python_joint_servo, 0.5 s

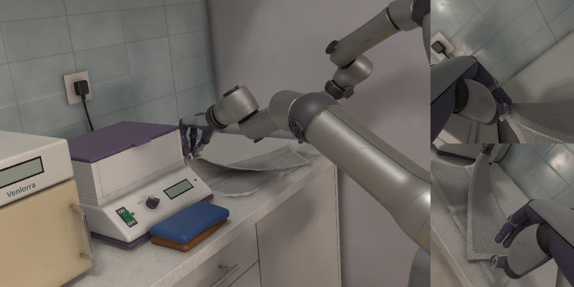R joints 32 9 101 30 31 -71, 438 -485 955, 13 1 -99, 97 19 13, 22, tips 17 32 136, 24 71 138, 5 71 137, -14 71 134. L joints -40 70 55 -84 26 79, 704 -254 986, 39 -15 -91, -85 31 -42, 0, tips 16 -46 136, 23 -59 139, 6 -61 137, -12 -53 133. Camera 104 892 1368, 40 -87 -27, -91 -39 -10
right.servo_j([0.553, 0.156, 1.759, 0.516, 0.544, -1.241])
right.gripper.move(0.022)
right.move_thumb(0.017, 0.032, 0.136)
right.move_index(0.024, 0.071, 0.138)
right.move_middle(0.005, 0.071, 0.137)
right.move_ring(-0.014, 0.071, 0.134)
left.servo_j([-0.697, 1.224, 0.951, -1.469, 0.455, 1.387])
left.gripper.move(0.000)
left.move_thumb(0.016, -0.046, 0.136)
left.move_index(0.023, -0.059, 0.139)
left.move_middle(0.006, -0.061, 0.137)
left.move_ring(-0.012, -0.053, 0.133)

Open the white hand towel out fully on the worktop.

right.servo_j([0.549, 0.141, 1.797, 0.551, 0.525, -1.280])
right.move_thumb(0.016, 0.031, 0.136)
left.servo_j([-0.644, 1.365, 0.795, -1.580, 0.392, 1.453])
left.move_thumb(0.020, -0.073, 0.123)
left.move_index(0.021, -0.036, 0.129)
left.move_middle(0.005, -0.054, 0.134)
left.move_ring(-0.012, -0.054, 0.133)
